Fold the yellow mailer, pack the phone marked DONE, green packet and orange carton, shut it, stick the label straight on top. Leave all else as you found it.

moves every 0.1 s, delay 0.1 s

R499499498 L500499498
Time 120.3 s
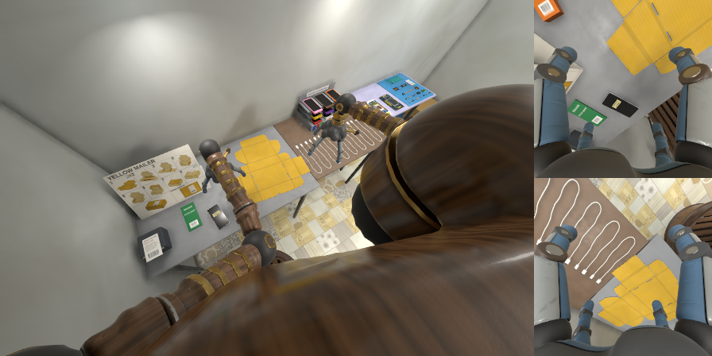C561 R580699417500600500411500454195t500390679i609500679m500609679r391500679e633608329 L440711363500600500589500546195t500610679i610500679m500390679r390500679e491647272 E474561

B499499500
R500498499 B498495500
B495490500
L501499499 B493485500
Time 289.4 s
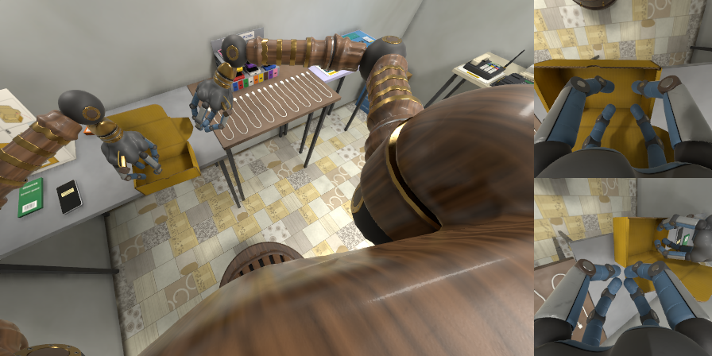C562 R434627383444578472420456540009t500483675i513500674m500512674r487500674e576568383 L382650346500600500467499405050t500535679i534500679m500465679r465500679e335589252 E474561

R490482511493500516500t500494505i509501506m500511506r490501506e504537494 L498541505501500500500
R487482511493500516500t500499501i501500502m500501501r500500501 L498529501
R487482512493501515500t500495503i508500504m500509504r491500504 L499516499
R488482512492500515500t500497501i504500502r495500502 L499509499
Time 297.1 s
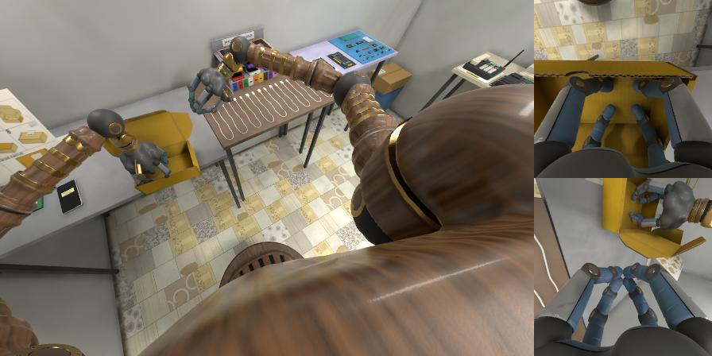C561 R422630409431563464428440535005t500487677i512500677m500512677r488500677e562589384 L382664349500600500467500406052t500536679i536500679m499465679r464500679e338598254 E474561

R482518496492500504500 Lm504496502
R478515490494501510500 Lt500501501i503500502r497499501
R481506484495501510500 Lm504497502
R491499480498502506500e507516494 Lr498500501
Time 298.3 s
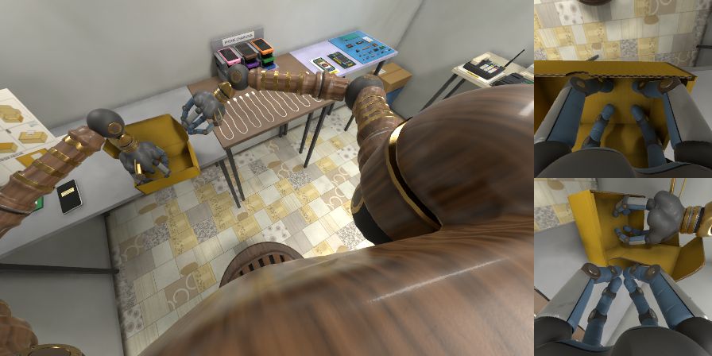C561 R417633384422558474439444557012t500484679i512501677m500516679r484500679e573589382 L381664349500600500467500406052t500536680i536499679m501464679r464499679e338598255 E474561

R486498483501513496500i506499503e487465509
R484498485500512497500e483484506 Li500502501r501502500
R491499490500507498500i506499502e490495503 Lt500499499i500503501
R508501497500497500500e506496499 Lm501499500
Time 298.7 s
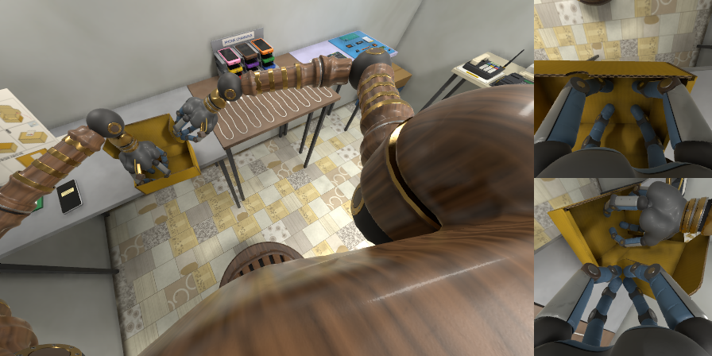C561 R412633377422562490449446567010t500484679i516500679m498514678r484500679e570575385 L381664349500600500467500406052t500536680i536499680m502464679r464499679e338598255 E474561

R521502501500491499500i503500501m502502501e515493497 Li499503501m500499500r501503500
R524502499501492496500i502501501e512488498
R522503492502495491500i501501501m500501500 Li499502501r502502500
R519504485502500486500i499501500 Lm499499501
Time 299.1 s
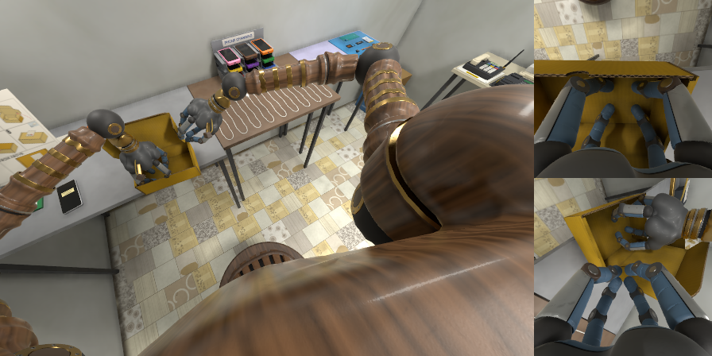C561 R418633376424564485443447563012t500484679i519499680m500516679r484500679e574571384 L381664349500600501467501406050t500535679i536500679m502465679r463500679e338598254 E474561

R517504482503503483500i497500499 Li499502501r503502500
R517505482503504482500
R518505482503504482500i497500499e478460502 Lr503501500
R518506482503504482500e473461501 Li498502501m498500500
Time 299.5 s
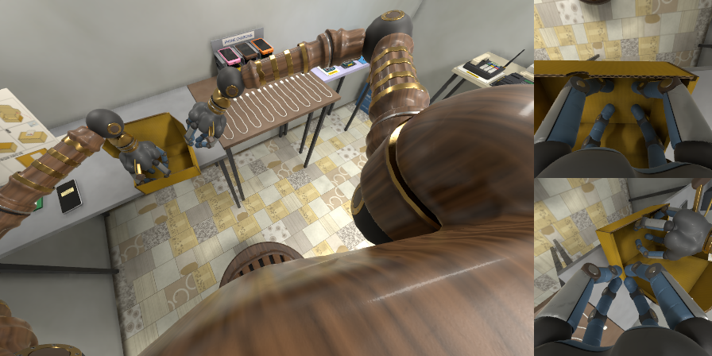C561 R428636369441580490434459563013t500484679i517500680m500516679r484500679e570554385 L382664350501600501467501406050t500534678i536500679m501465679r465501679e338598254 E474561

R515505485503504485500
R507502492502502492500 Lt500501501
Lm498500500
Lm498500500
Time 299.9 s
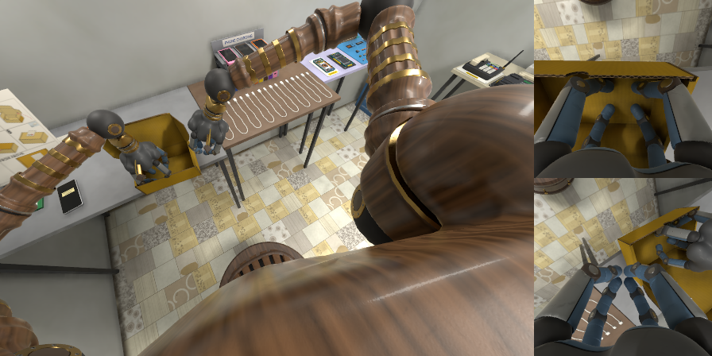C561 R435639364457590497430469565013t500484679i516500679m500516679r484500679e562542385 L382665350501600501467501406050t500534678i535500679m501465679r466501679e339599254 E474561

Lr501500500
L502508500m498500500
L509500508t500502501
L516494517
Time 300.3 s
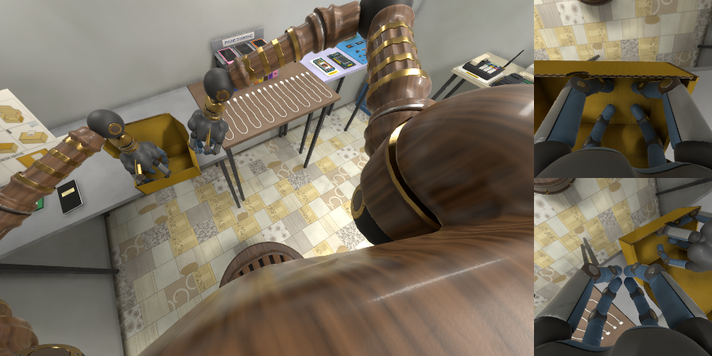C561 R435639364458590497430470565013t500484679i516500679m500516679r484500679e562542385 L382665350501600500467500406050t500534679i535500679m499465679r466501679e339599255 E474561

R501499499 L518493523m501500500r499499500
R502499498500500500500 L513495523t500499500i501498499
R502499498 L502497521500498500500e507494520
L492498519501496500500
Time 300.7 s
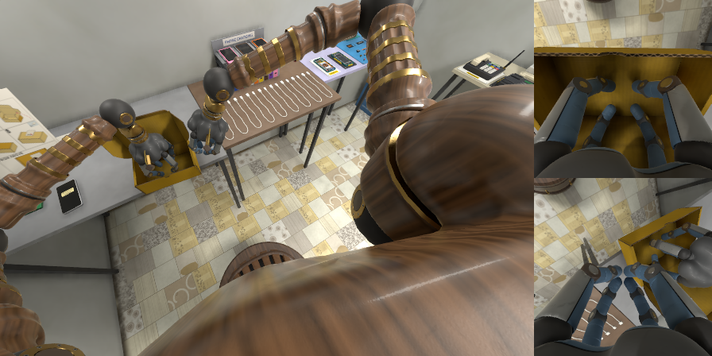C561 R435639363458591496430470565013t500484679i516500679m500516679r484500679e562542384 L389663358500600500467500406051t500536679i534502680m499465679r466500679e343598265 E474561

L489499518501496500500
L489500517501496500500
L490500516500497500500
L491500515500497500500
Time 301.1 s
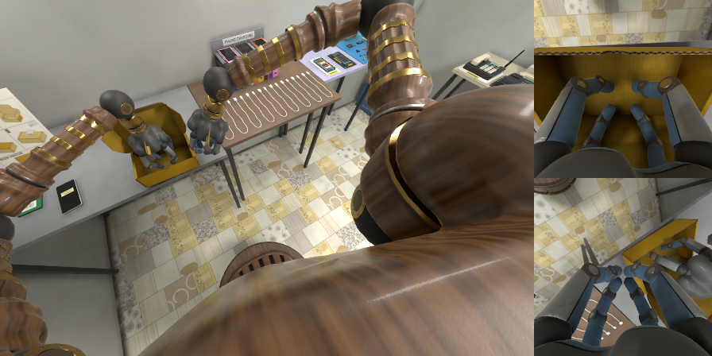C561 R435638363458591496430470565013t500484679i516500679m500516679r484500679e562541384 L384662367501600500473500404050t500535679i535500679m500465679r466500679e345595270 E474561

L493499514501498501500
L494499511501499501500
L495499509
hold
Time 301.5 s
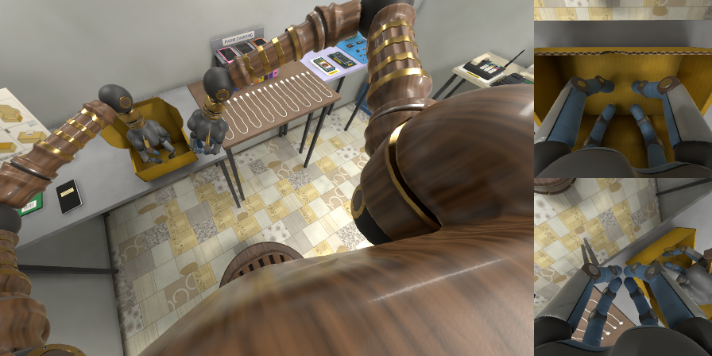C561 R435638363458591496430470565013t500484679i516500679m500516679r484500679e562541384 L380662373500600500476500403050t500535679i535500679m500465679r466500679e347595274 E474561

L502500495e499498499
L504500489
L503499492
hold
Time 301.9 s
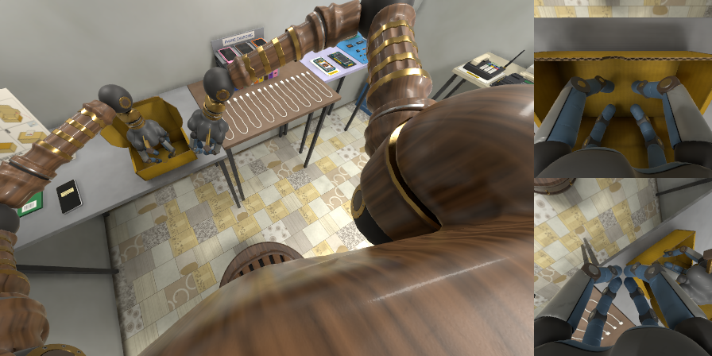C561 R435638363458591496430470565013t500484679i516500679m500516679r484500679e562542384 L381663372500600500476500403050t500535679i535500679m500465679r465500679e346594273 E474561

hold
R511496502501498498500t500499500i502500500m500501500r499500500 L501478498t500501499i501500500m500499500r499500500
R521491505501497496500t500493500i507500500m500507500r493500500 L502457494t500505499i505500500m500495500r495500500
R525489506501497496500t500491500i509500500m500508500r491500500e515489495 L505454483t500505500e491480495
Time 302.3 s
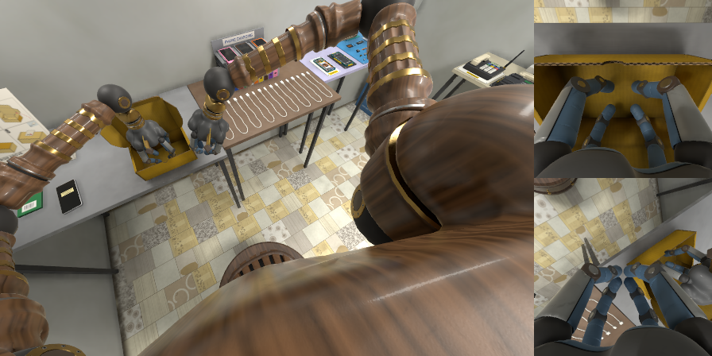C562 R437638363459591496429471564013t500484679i516500679m500516679r484500679e564541384 L381659372500600500476500403050t500535679i535500679m500465679r465500679e346593273 E474561

R525490505501496496500e514489494 L506463473t500502500i502500500m500498500r497500500e489485487
R524490505501496496500e514490494 L501474465500502500500t500505500i506500500m500495500r494500500e487492478
R523491506501496495500m500502500 L493482461499505499500t500510500i511500500m500490500r489500500e486496472
R523491506501496495500 L482490462499511499500t500516500i516500500m500484500r484500500e485498466
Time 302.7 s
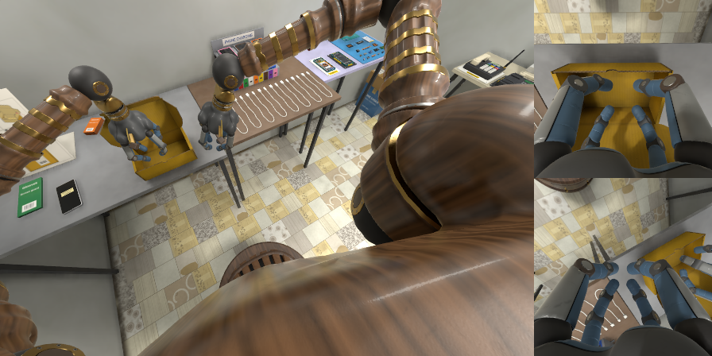C561 R448633366465593496424474559029t500475679i524500679m500524679r476500678e571535381 L382642362499600501475501403059t500539679i539500679m500461679r461500679e340586266 E474561

R524490506501496496500 L472496465499515500500t500518500i518500500m500482500r482500500e486499464
R524490506501496496500 L466499467499517500500t500518500i519500500m500481500r481500500e488498465
R524490506501496495500 L465499468499518500500t500518500i519500500m500481500r481500500e489498463
R524491506501496495500 L464499469499518500500t500514500i516500500m500484500r484500500e490497462
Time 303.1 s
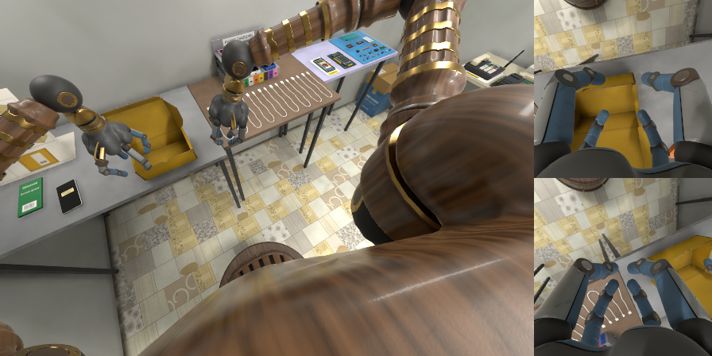C561 R459629370471596495419478554030t500475679i525500679m500525679r475500679e579530378 L371640346500600501455501411098t500560679i558500679m500442679r442500679e334585249 E474561

R524491506502497495500 L464499469499517500500t500509500r490500500e492496464
R524490506501497495500e514504496 L465499469499517500500e494496465
R524490505501496496500e517514498 L465498469500518500500e495496465
R525491506501496496500e515508496 L465498470500518500500e497496466
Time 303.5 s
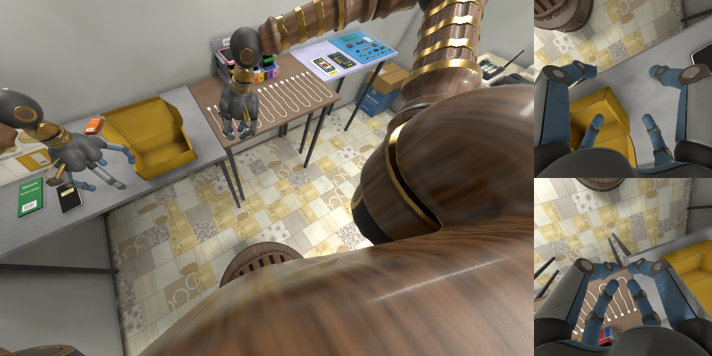C561 R470625373478597496414483549030t500475679i525500679m500525679r475500679e586528375 L355640332501600500432501426127t500573679i573500679m500427679r427500679e330584232 E474561

R524491506501496495500 L465499470500517501500e498495467
R524491506501496495500 L464501473499517501500
R524490506501497496500 L464502477499517501500
R524491506501497496500e511504495 L464503483500518501500
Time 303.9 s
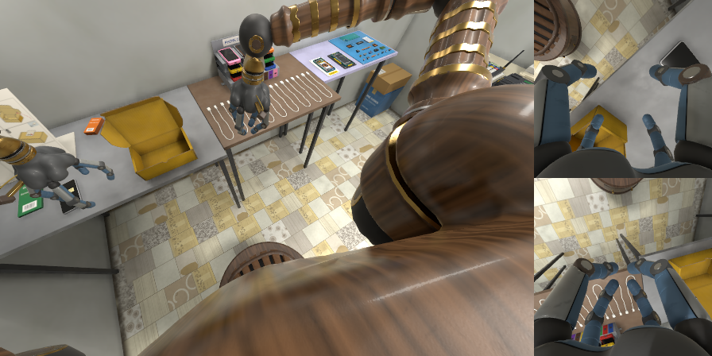C561 R480621376484599497411487543030t500475679i525500679m500525679r475500679e593528372 L339640319501600500415501448128t500574679i574500679m500426679r426500679e330582216 E474561

R525491506501496495500e513511497 L463504488500518501500
R525491506501496495500e511506496 L464506494500517500500
R524491506502496495500 L463507499500517501500
R524490506502496496500 L462509504500518501500
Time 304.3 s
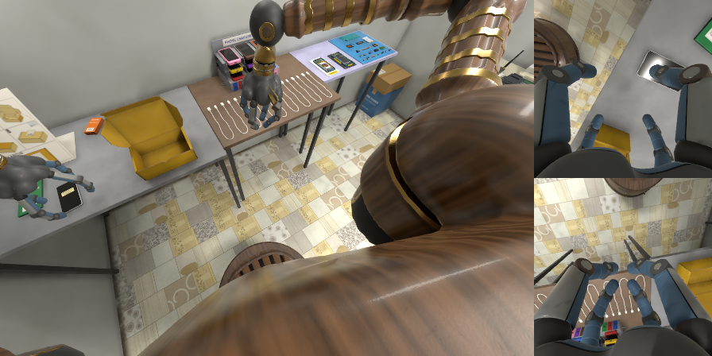C561 R491617379491600497408493538030t500475679i525500679m500525679r475500679e600530369 L322642314501600500404501473128t500574679i574500679m500426679r426500679e330581210 E474561

R525490506501496496500 L462511509500518501500
R524491506501496495500 L462513514500517501500e499498522
R522492505501497495500e507500495 L465513517501516501500e500497526
R514495503e505505499 L479508511501510502500
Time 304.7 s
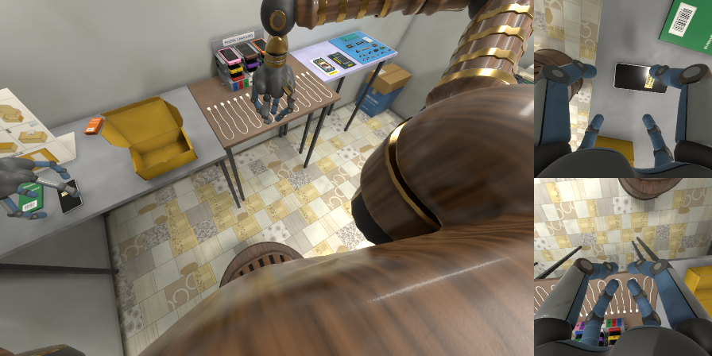C561 R502613382497600500405498532030t500475679i525500679m500525679r475500679e605527365 L305647317502600500400502501128t500574679i574500679m500426679r426500679e329580216 E474561

R506498500 L495501504
hold
hold
hold
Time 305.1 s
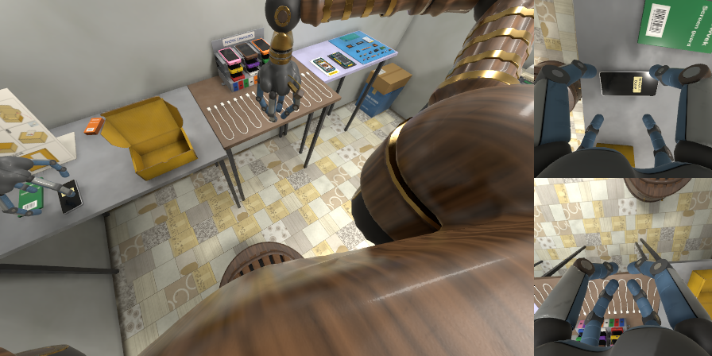C561 R505612383500600500405500531030t500475679i525500679m500525679r475500679e608528363 L299650320500600500400500510128t500574679i574500679m500426679r426500679e329580220 E474561

L501500500500500500500
R501500500
hold
hold
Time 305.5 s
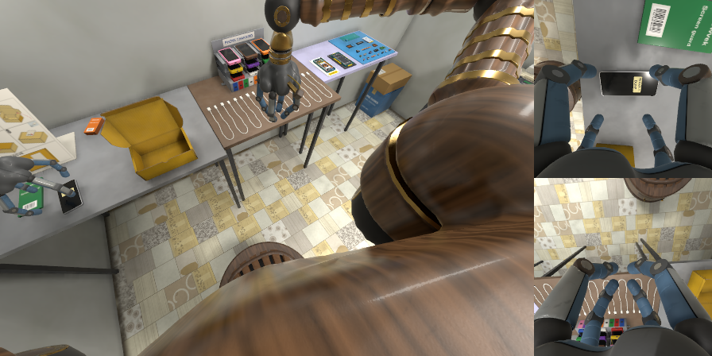C561 R505612383500600500405500531030t500475679i525500679m500525679r475500679e608528364 L299650320500600500400500509128t500574679i574500679m500426679r426500679e329580220 E474561

L502510500t500497500i497500500m500503500r503500500
L502522501i495500500m500505500r505500500
R501499500 L502524501t500486499i480500498m500520498r520500498
L502520500t500497500i497500500m500503500r503500500
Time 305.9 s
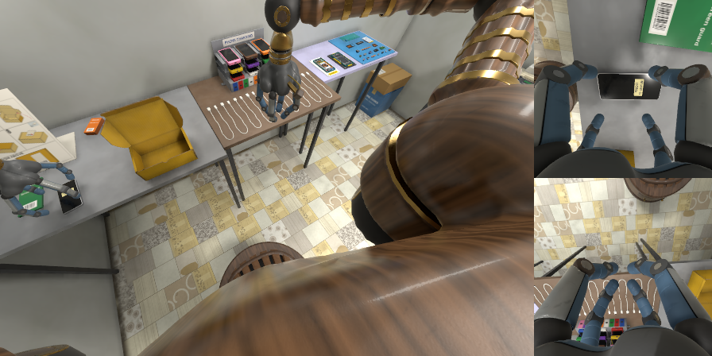C561 R505612383500600500405500531030t500475679i525500679m500525679r475500679e607528364 L299656321500600500400500509122t500571679i571500679m500429679r430500679e330583220 E474561

L501516500t500489499i486500498m500514498r514500498
L501511499t500505501i507500501m500492501r492500501
L502509499t500504500
L501509499i509500501r491500501
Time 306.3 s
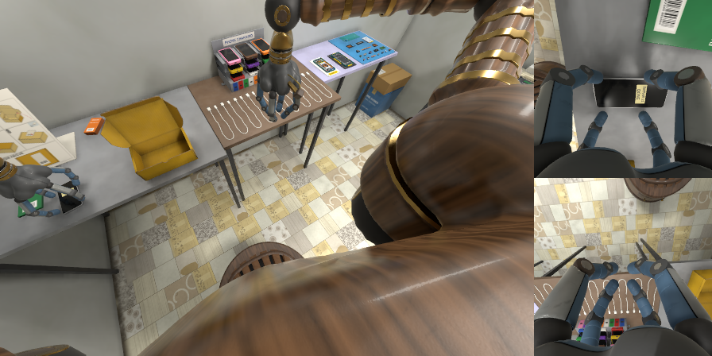C561 R505612383500600500405500531030t500475679i525500679m500525679r475500679e608528364 L300663321500600500400500509107t500565679i562500678m500438678r438500678e331587221 E474561

L500505500
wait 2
Li501500500
Lt500497500i497500500m500503500r503500500
Lt500492500i492500500m500508500r508500500
Lt500488500i488500500m500512500r512500500
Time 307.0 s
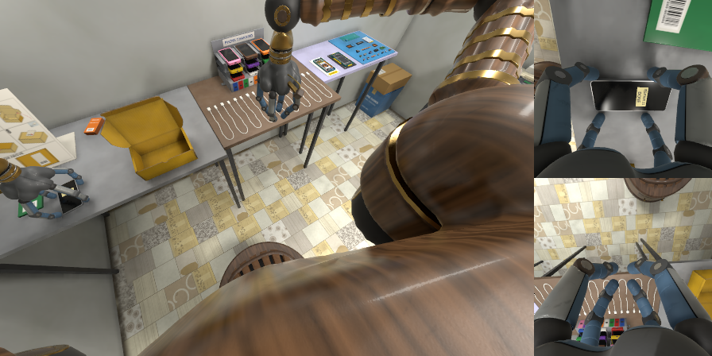C561 R505612383500600500405500531030t500475679i525500679m500525679r475500679e608528364 L299665321500600500400500509118t500569679i568500679m500431679r432500679e331589221 E474561

Lt500488500i488500500m500512500r512500500
Lt500501500i501500500m500512500r512500500
Lt500499499i498500499m501503499r503501499
Lt500495499i493499498m501507498r507501498
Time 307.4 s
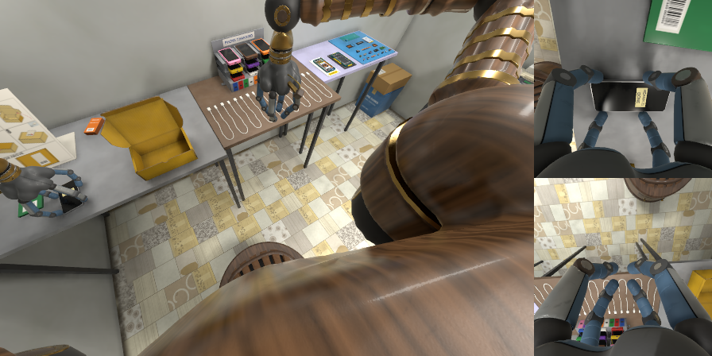C561 R505612383500600500405500531030t500475679i525500679m500525679r475500679e607528364 L299665321500600500400500509101t500560679i561501679m499440680r440499679e331589221 E474561

L501500499t500493499i490498498m501504498
Lr506502499
Li492498499
Li493498499m502505499r506503499
Lr507503499
hold
L502500498
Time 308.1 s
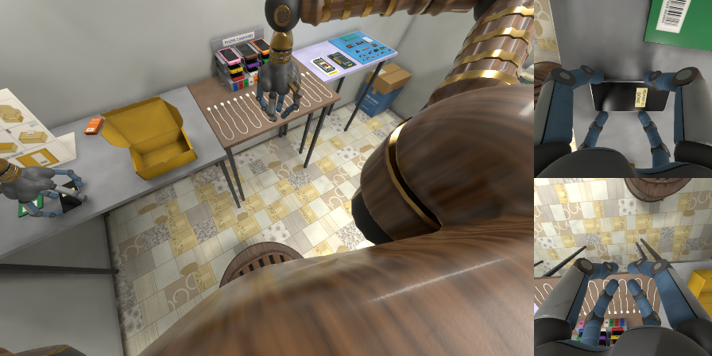C561 R505612383500600500405500531030t500475679i525500679m500525679r475500679e607528364 L299665321500600500400500509099t500560679i560501678m499441679r441499679e331589221 E474561

L510499490500503500500e499498492
L519499482500506500500i494498499r507504498
L523499478500508500500
L524499478500508500500
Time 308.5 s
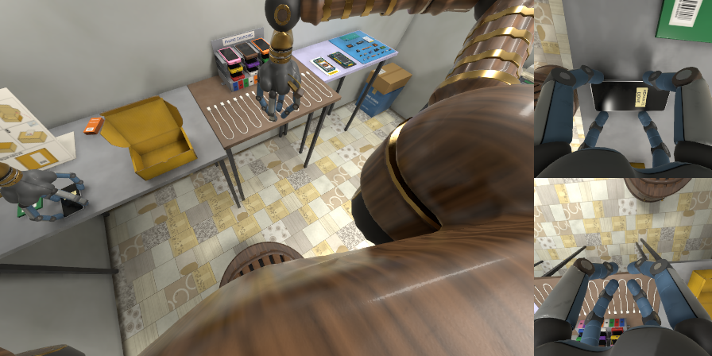C561 R505611383500600500405500531030t500475679i525500679m500525679r475500679e608528363 L305665316499600500401499515099t500560679i559501678m499441678r441500679e331588216 E474561

L521499481500506499500
L517500485499504499500
L513500489499502499500
L510500492m504504500r504502500e500498496
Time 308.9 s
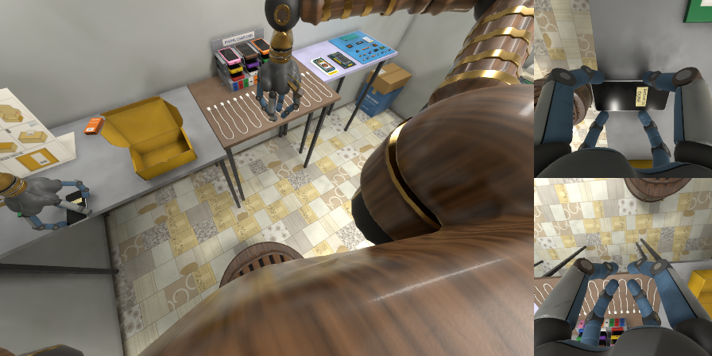C561 R505611384500600500405500531030t500475679i525500679m500525679r475500679e607528364 L313665309499600500403499524097t500559679i558501678m499442678r443501678e332590206 E474561

L505500495
Li495499499m501505499r505499500
Lt500494499i493499499m501507499r507499499
hold
L501501499
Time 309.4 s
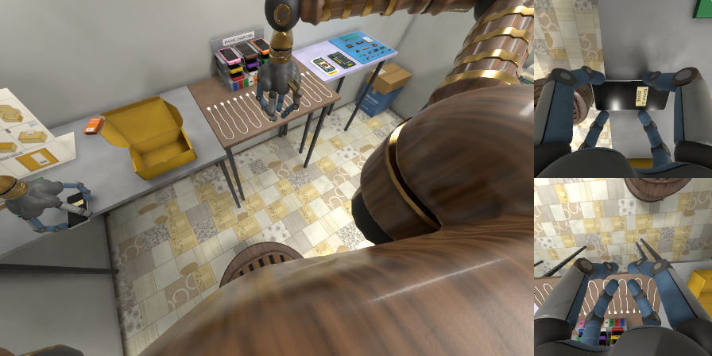C561 R505611384500600500405500531030t500475679i525500679m500525679r475500679e607528364 L315664307500600500403500524095t500558678i557501678m499444678r443500678e332589204 E474561

Lt500499500i499499500m501501500r501500500
L501503500t500506501i506499501m501493501r493501501
L501503500500499500500t500510501i511498501m501487501r488501501
L501504500501499500500t500511500i512498501m502486500r487501501
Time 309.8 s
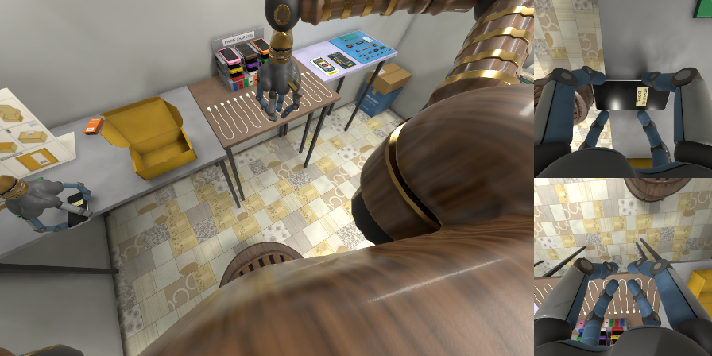C561 R505611384500600500405500531030t500475679i525500679m500525679r475500679e607528364 L315664307500600500403500524096t500559679i558502678m499443678r442500678e332589204 E474561

L500505500503500501500t500509500i511498501m501490500
L500504499505500503500t500504500i507499500m500496500
L501505498506500504500t500501500i502500500r494500501
L502505499506499504500t500499500i499500500m500501500
